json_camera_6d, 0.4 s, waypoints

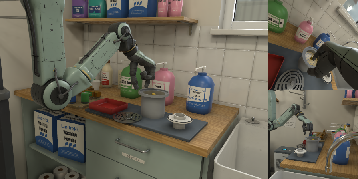R 33 -20 993, 0 97 26, 82 -15 56, 20, tips 19 29 149, 20 84 150, 8 52 90, -14 48 80. Camera 1265, 4 -97 -23
{"arm": {"position": [0.033, -0.020, 0.993], "rotation": [-0.577, -0.210, 0.789, 0.817, -0.151, 0.557], "gripper": 0.020, "thumb": [0.019, 0.029, 0.149], "index": [0.020, 0.084, 0.150], "middle": [0.008, 0.052, 0.090], "ring": [-0.014, 0.048, 0.080]}}

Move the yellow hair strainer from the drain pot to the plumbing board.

{"arm": {"position": [0.094, -0.014, 1.022], "rotation": [-0.832, -0.158, 0.532, 0.555, -0.230, 0.800], "gripper": 0.020, "thumb": [0.019, 0.029, 0.149], "index": [0.019, 0.083, 0.150], "middle": [0.008, 0.052, 0.090], "ring": [-0.014, 0.048, 0.080]}}
